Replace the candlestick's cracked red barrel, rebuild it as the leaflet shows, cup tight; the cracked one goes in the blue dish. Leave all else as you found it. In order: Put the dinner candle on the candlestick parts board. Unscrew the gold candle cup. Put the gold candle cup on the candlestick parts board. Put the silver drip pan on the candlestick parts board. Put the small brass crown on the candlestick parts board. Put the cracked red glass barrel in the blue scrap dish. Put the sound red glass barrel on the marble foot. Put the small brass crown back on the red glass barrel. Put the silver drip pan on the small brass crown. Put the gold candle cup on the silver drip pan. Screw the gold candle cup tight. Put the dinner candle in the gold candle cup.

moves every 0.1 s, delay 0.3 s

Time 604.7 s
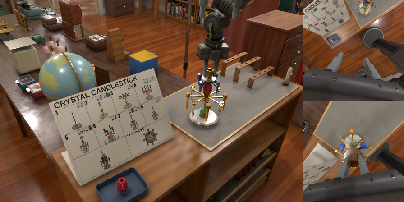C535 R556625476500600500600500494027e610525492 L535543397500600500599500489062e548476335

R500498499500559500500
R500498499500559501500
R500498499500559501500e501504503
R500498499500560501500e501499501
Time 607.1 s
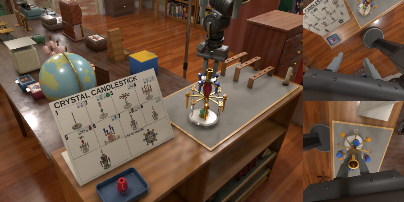C535 R556625476500600500416500554027e610536497 L535543397500600500599500489062e548477335

hold
hold
R501500500500509500500e500495498
R501500500500519500500
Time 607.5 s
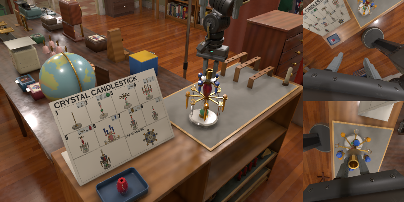C535 R556625476500600500415500552027e610536497 L535543397500600500599500489062e548476335

R501500500500524500500
R501500500500525500500e500502501
R500500500500525500500e500497499
R500500500500525500500
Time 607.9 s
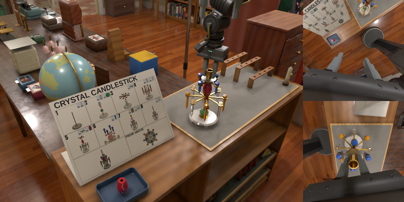C535 R556625476500600500424500565027e610535497 L535543397500600500599500489062e548477335

R500500500500525500500e500500500
R500500500500523500500
R500500500500515500500
hold
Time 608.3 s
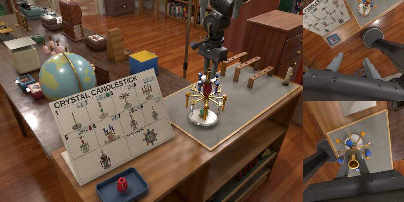C535 R556625476500600500450500587027e610535497 L535543397500600500599500489062e548476335

hold
hold
hold
hold
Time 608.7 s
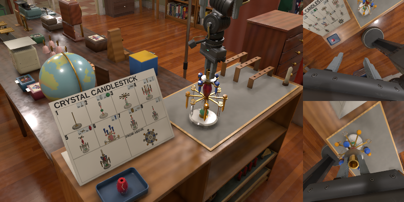C535 R556625476500600500465500594027e610535497 L535543397500600500599500489062e548477335

hold
hold
R501501501500501500519
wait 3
R500496499
R500490499
